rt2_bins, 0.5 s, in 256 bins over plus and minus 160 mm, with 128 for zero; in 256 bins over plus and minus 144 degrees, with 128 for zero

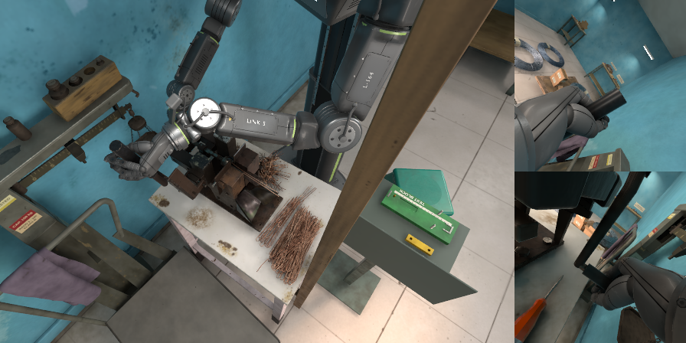R 479 -135 30, 0 16 -99, 93 35 6, 0, tips 12 33 104, 18 43 105, 3 45 105, -10 46 102, -23 46 92. L 646 91 417, 84 -55 5, -54 -81 23, 0, tips 12 -37 103, 17 -41 105, 3 -39 104, -11 -38 102, -23 -65 92. Base. Camera 591 525 925, -27 -42 -87, -82 57 -2

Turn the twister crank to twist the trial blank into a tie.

0 128 128 128 128 128 128 255 129 139 124 127 121 126 128 125 127 128 126 128 128 128 128 58 99 141 141 120 117 255 129 128 128 128 128 128 128 129 128 128 128 128 128 129 128 128 128 128
